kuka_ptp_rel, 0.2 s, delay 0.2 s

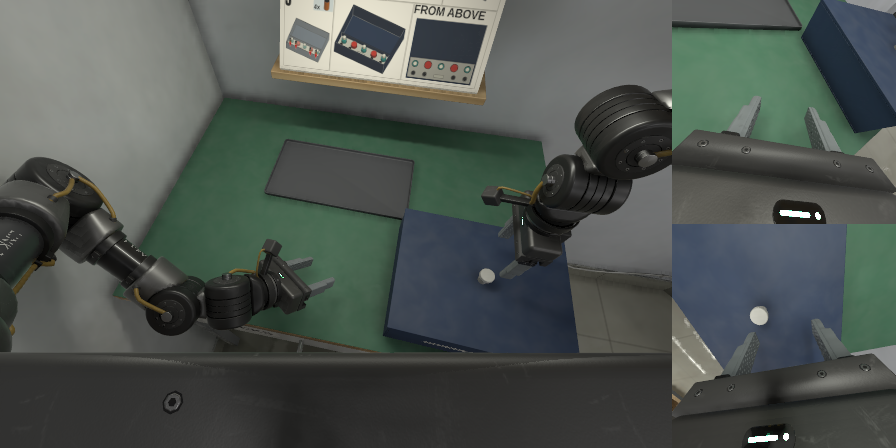R joints 98 51 -117 134 -71 -11 93, 366 -320 151, 0 0 -100, 97 -22 0, 74. L joints 63 26 -144 122 48 -43 61, 367 40 50, 47 -67 -58, -73 -66 18, 62. Torso joints 810. Base. Head 0 60. Camera 117 0 689, 50 0 -87, 0 -100 0

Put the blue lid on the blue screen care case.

R: PTP_REL {A1 1.30, A2 1.25, A3 0.49, A4 -2.49, A5 -0.79, A6 2.21, A7 -3.45}
R: GRIP(78.0)
L: PTP_REL {A1 -0.02, A2 0.01, A3 0.00, A4 0.02, A5 0.03, A6 0.00, A7 -0.05}
